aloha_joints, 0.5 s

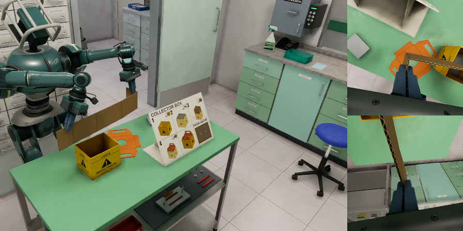R joints 116 16 -110 63 -84 109 -52, 560 -206 309, 0 -46 -89, 100 2 -1, 2. L joints 105 41 -84 88 -88 100 50, 531 218 311, 20 3 -98, 6 -100 -1, 2. Torso joints 461. Base. Camera 1460 -784 1001, -47 71 -52, 81 59 7
[1.840, 0.712, -1.459, 1.529, -1.541, 1.749, 0.873, 0.01, 2.019, 0.288, -1.925, 1.102, -1.463, 1.896, -0.912, 0.01, 0.461, 0.000, 0.000, 0.000]

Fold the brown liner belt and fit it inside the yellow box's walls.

[1.859, 0.633, -1.493, 1.485, -1.570, 1.804, 1.305, 0.00, 2.020, 0.286, -1.926, 1.100, -1.464, 1.899, -0.914, 0.00, 0.461, 0.000, 0.000, 0.000]
